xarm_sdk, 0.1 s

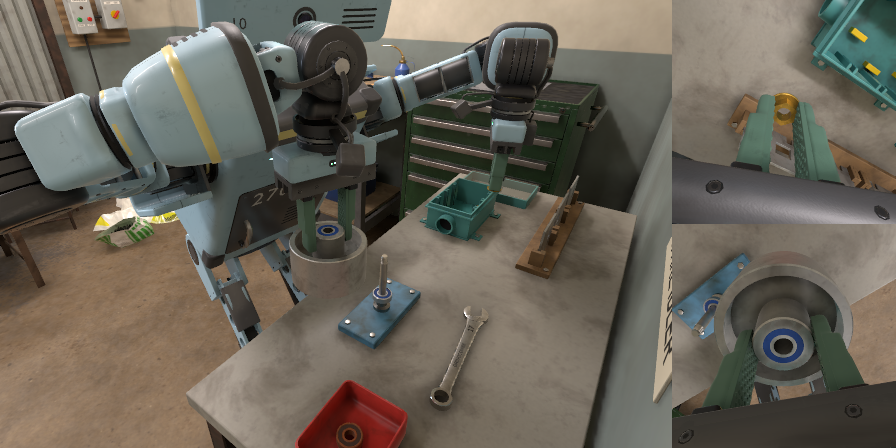R 439 -174 1057, -1 0 -100, -19 -98 0, 41. L 459 222 1018, -1 0 -100, -51 86 0, 16. Base. Camera 769 -451 1323, -65 57 -50, 67 74 -1
right.set_servo_cartesian([438.6, -173.7, 1057.0, -179.9, 0.4, -10.8])
right.set_gripper_position(320)
left.set_servo_cartesian([458.6, 221.8, 1017.6, 179.7, -0.3, -149.7])
left.set_gripper_position(125)
base.move(0.0, 0.0, 0.0)

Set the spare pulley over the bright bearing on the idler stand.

right.set_servo_cartesian([441.2, -120.6, 1059.0, -179.7, 0.3, -10.8])
right.set_gripper_position(243)
left.set_servo_cartesian([458.3, 221.9, 1017.4, 179.8, -0.3, -149.7])
left.set_gripper_position(63)
base.move(-0.1, 0.0, 0.0)
